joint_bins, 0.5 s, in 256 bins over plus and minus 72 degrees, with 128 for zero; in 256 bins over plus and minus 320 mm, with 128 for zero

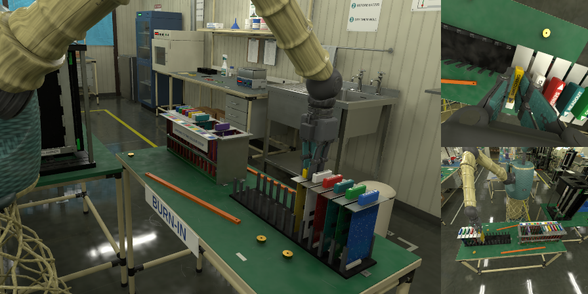R joints 146 40 -9 93 -36 -48 3, 692 -626 197, 0 0 -100, -17 -99 0, 12. Torso joints 670. Base. Camera -84 -1080 538, 65 69 -32, 73 -68 4

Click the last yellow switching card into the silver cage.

137 127 128 127 129 119 128 0 128 128 128 128
